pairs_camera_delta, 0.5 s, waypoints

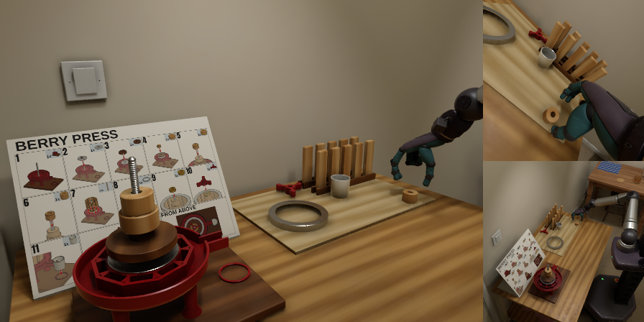R 461 46 928, 3 96 29, -62 -21 75, 61, tips 15 9 124, 24 84 125, 6 85 125, -10 41 66, -21 39 59. Base. Camera 402, -3 -96 -29

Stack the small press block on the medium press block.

position x=+1 y=+34 z=+9 grip=-13 thumb thumb_x=+0 thumb_y=+8 thumb_z=+0 index index_x=-1 index_y=-4 index_z=+0 middle middle_x=+0 middle_y=-4 middle_z=+0 ring ring_x=+0 ring_y=+0 ring_z=+0 little little_x=+0 little_y=-1 little_z=+0 | base forward=+0 left=+0 turn_left=+0.0
